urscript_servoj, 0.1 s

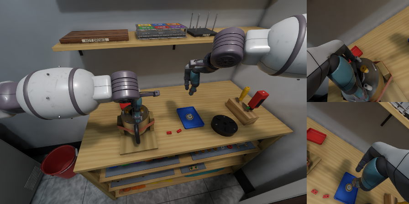R joints 147 67 -121 128 65 -65 68, 635 -268 280, 0 -1 -100, 100 0 0, 10, tips 21 36 154, 24 79 155, 9 54 93. L joints 109 35 -91 125 47 -89 90, 629 -3 188, 1 -1 -100, -100 -1 -1, 72, tips 21 6 153, 22 -117 156, 8 -55 93. Torso joints 471. Base. Head -10 42. Camera 203 -14 618, 73 -13 -67, -17 -99 0
servoj([2.5624, 1.1631, -2.1106, 2.2414, 1.1406, -1.1368, 1.1805]) # right
rq_move(234) # right
set_thumb([0.021, 0.036, 0.154]) # right
set_index([0.024, 0.079, 0.155]) # right
set_middle([0.009, 0.054, 0.093]) # right
servoj([1.8961, 0.6193, -1.5824, 2.1798, 0.8128, -1.5549, 1.5787]) # left
rq_move(101) # left
set_thumb([0.021, 0.006, 0.153]) # left
set_index([0.022, -0.117, 0.156]) # left
set_middle([0.008, -0.055, 0.093]) # left
set_torso([0.471])
set_base([0.000, 0.000, 0.0000])
set_head([-0.1734, 0.7342])

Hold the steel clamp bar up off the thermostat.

servoj([2.5623, 1.1620, -2.1104, 2.2400, 1.1414, -1.1364, 1.1801]) # right
rq_move(233) # right
set_thumb([0.022, 0.036, 0.154]) # right
servoj([1.8933, 0.6195, -1.5854, 2.1792, 0.8102, -1.5532, 1.5783]) # left
rq_move(95) # left
set_thumb([0.021, 0.006, 0.154]) # left
set_index([0.021, -0.124, 0.153]) # left
set_base([0.000, 0.000, 0.0003])
set_head([-0.1761, 0.7344])
